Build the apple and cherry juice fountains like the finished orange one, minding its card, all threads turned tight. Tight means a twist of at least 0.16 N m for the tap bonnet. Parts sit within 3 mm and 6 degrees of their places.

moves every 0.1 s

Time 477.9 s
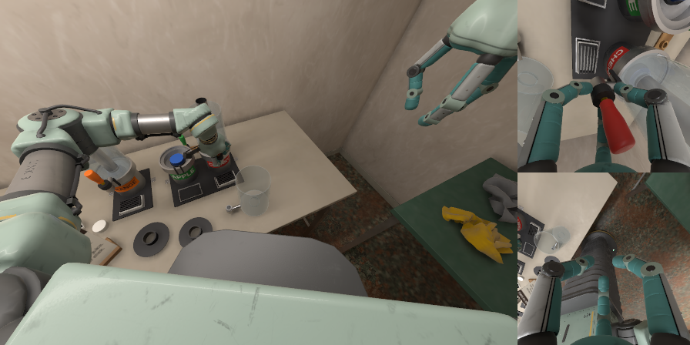C554 R572542315500600500550500413032t500476647i521512646m479512646e625511277 L460629366495595532407484533038t500526647i524486647m478486647e399560318

L504499500501441500500
L503499500500441500500i501500500e538503519
L502499500500441500500
L501499500500444500500
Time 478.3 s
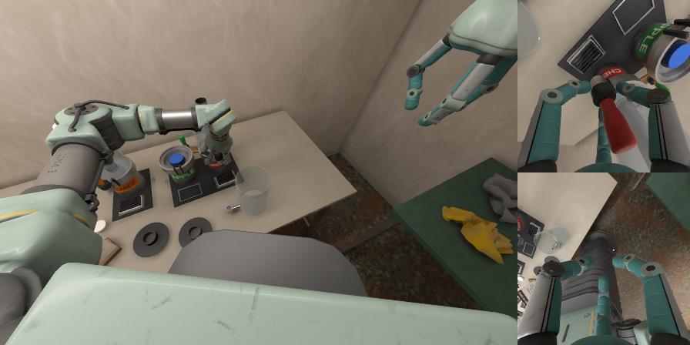C554 R572542315500600500550500413032t500476647i521512646m479512646e624511277 L460629366475595521407484466043t500529647i526485647m474485646e410561324

L501498499500460500500
L500499499500479500500
hold
L499499499
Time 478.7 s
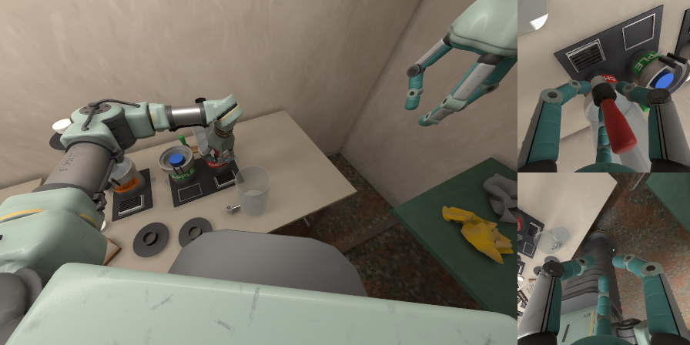C554 R572542315500600500550500413032t500476647i521512646m479512646e624511276 L460629366471595514420484442043t500529647i525485647m474485646e415562326

hold
hold
Lt500495500i495503500m504502500
L499499499
L499499499500501500500t500495500i495503500
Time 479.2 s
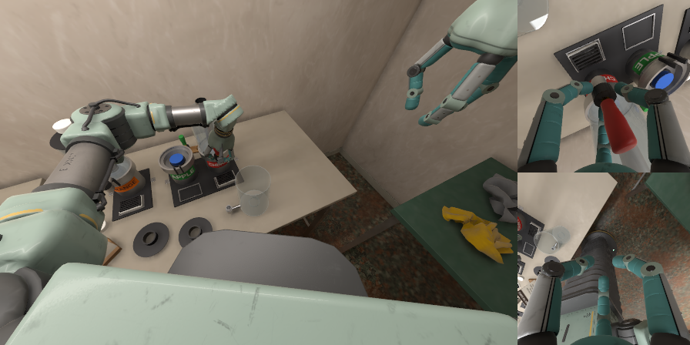C554 R572542315500600500550500413032t500476647i521512646m479512646e624511277 L461628366471595514420484443037t500526647i523487647m476486646e416562326

Lt500499500i499500500m504502500
L499499499500502500500t500501500
L499499499500505500500m504502500
L499500498500520500500t500498499i497502499m501500500
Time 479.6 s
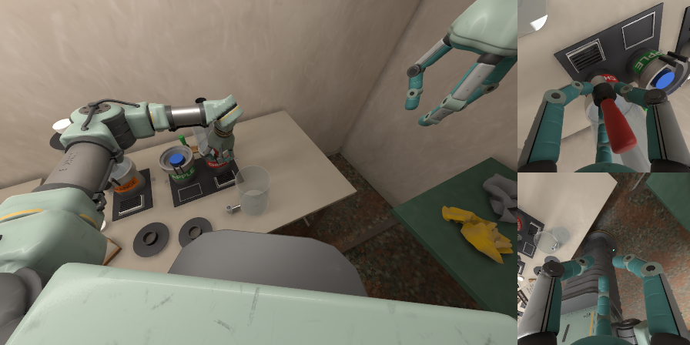C554 R572542315500600500550500413032t500476647i521512646m479512646e624511277 L461628366471595515418484445035t500526647i522487647m479488647e415562326

L498500498500536500500t500493497i491505496m506504497
L497499497500550500500t500489496i486508494m511506495
L496498497501556500500t500488495i486510493m514508493
L496498498501558500500t500487496i485511493m515508493
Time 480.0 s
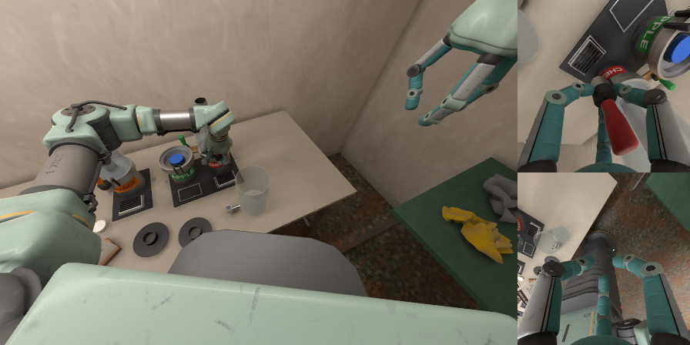C554 R572542315500600500550500413032t500476647i521512646m479512646e624511277 L460629366481595527402483490031t500524646i520487646m481489646e407561323

L496498498500559500500t500487495i485512492m515508492
L496498499500559500500e469495482
L496498499500556500500t500488495m515509492e472493483
L497498500501540500500
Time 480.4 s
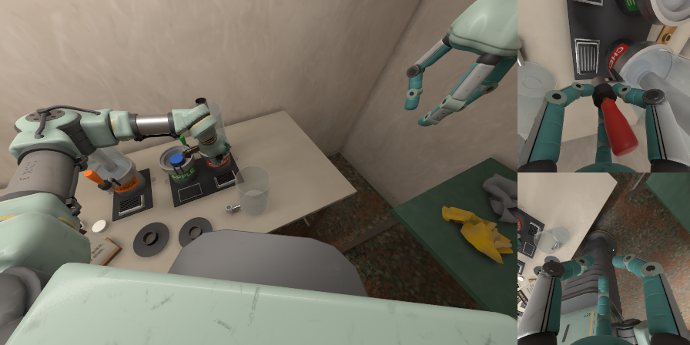C554 R572542315500600500550500413032t500476647i521512646m479512646e625511277 L460629366500595532414483548030t500523646i519487646m481489646e397559317

hold
hold
hold
L499498500500500499500
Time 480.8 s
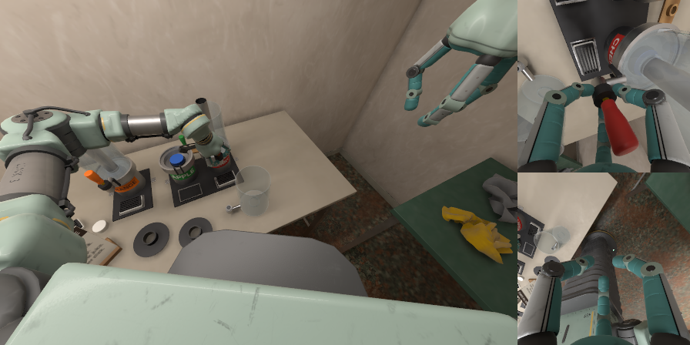C554 R572543315500600500550500413032t500476647i521512646m479512646e625511277 L460629366508595531429483569030t500523646i519487646m481489646e394559315

hold
hold
hold
Lt500494498i492506497m508504497
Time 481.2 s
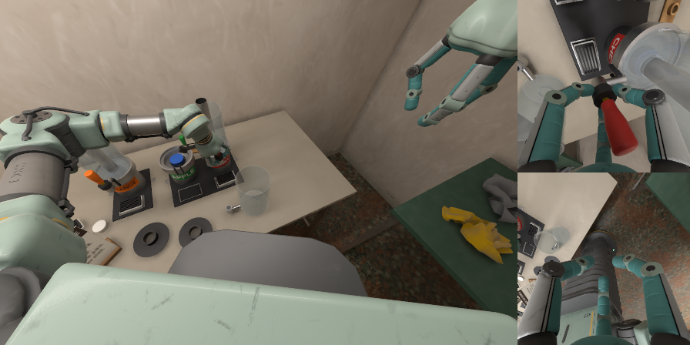C554 R572543315500600500550500413032t500476647i521512646m479512646e625511277 L460629366509595531429484569030t500523646i520487646m481489646e394559315

L499498500500495500500t500501500i499500500m501500500
L500498499500480500500t500502500i501499500m499499500
L501498499500462500500t500503500i502499500m498499500
L502499499501449500500t500504500i503499499m497500499
